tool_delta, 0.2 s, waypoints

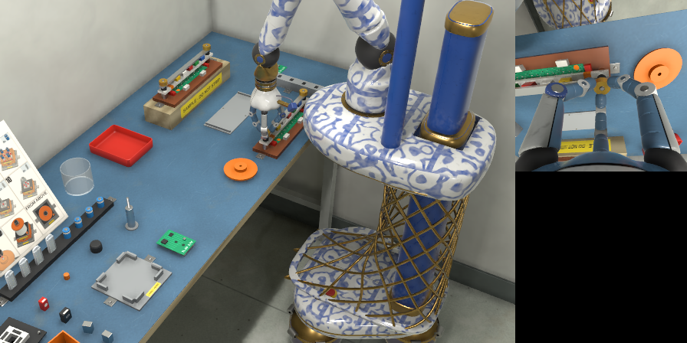R 27 1197 1613, 1 100 0, -92 1 -40, 20, tips 0 -17 146, 17 9 146, -16 8 146. Base. Camera 1275, 0 64 77, 100 0 0

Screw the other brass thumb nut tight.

R500501500500500558485t500509496i486494493m512494493 B500500500
